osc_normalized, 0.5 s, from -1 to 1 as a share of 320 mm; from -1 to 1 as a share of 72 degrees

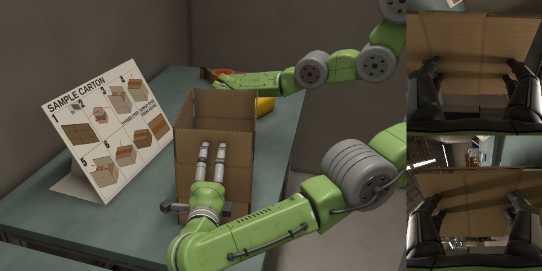R 535 -123 170, 1 100 -1, 0 -1 -100, 122, tips 18 -68 147, 18 70 147, -18 69 146, -18 -69 146. L 510 148 171, -1 -100 -1, 0 -1 100, 122, tips 18 68 146, 18 -69 147, -18 -70 146, -18 68 147. Base. Camera 431 861 651, 13 -87 -47, -99 -14 -1

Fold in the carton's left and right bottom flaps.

[-0.001, 0.036, -0.006, -0.143, 0.001, -0.002, -0.01, 0.000, 0.095, 0.007, 0.000, -0.140, 0.007, 0.000, -0.135, 0.003, 0.000, 0.138, 0.004, 0.001, -0.036, -0.006, 0.143, -0.003, 0.003, 0.24, 0.000, -0.110, 0.006, 0.000, 0.160, 0.000, 0.000, 0.157, 0.003, 0.000, -0.156, 0.000, 0.000, 0.000, 0.000]
